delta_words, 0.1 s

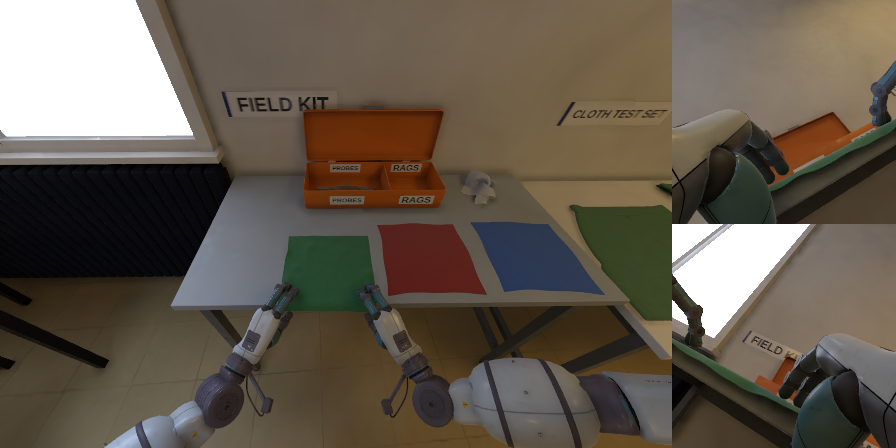R 86 646 318, -38 48 79, -22 -87 43, 64, tips 21 16 153, 30 101 155, 6 100 154. L -130 643 321, 37 47 80, -19 88 -43, 64, tips 21 -16 153, 30 -101 154, 6 -100 154. Base. Head 0 45. Camera 1448, 0 71 71, 100 0 0

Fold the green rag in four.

R tipaway 0 open 1t500501500i500500500 L left 1 near 1 open 1t500500500i500501500m500500500 B500500500
